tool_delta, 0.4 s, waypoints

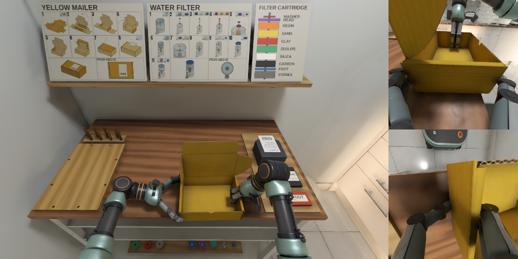R 177 681 337, -31 95 7, -95 -31 0, 4, tips 0 -9 142, 12 11 145, -12 12 145. L -47 663 340, 96 27 0, 0 0 -100, 126, tips 0 87 138, 12 -84 140, -12 -83 141. Base. Head 0 41. Camera 1563, 0 66 75, 100 0 0

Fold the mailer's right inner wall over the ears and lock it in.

R499499497484500502496t500519489i500485492m500483492 L500500500500500500500t500498501i500501501m500502500 B500500500
